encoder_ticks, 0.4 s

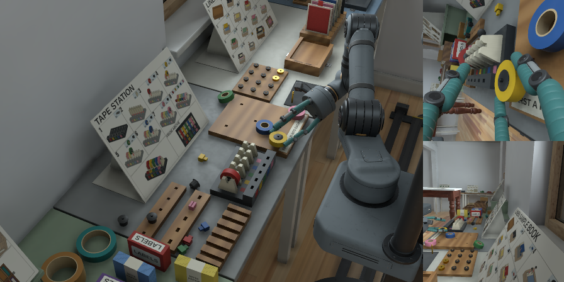R joints 61 10 58 115 21 91 7, 384 -202 68, 48 82 -31, 67 -57 -47, 66. Torso joints 668. Base. Camera -16 1084 1232, 33 -67 -67, -90 -44 -1
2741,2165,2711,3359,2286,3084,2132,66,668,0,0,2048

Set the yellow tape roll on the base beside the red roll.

2735,2123,2653,3313,2213,3180,2073,57,668,0,0,2048
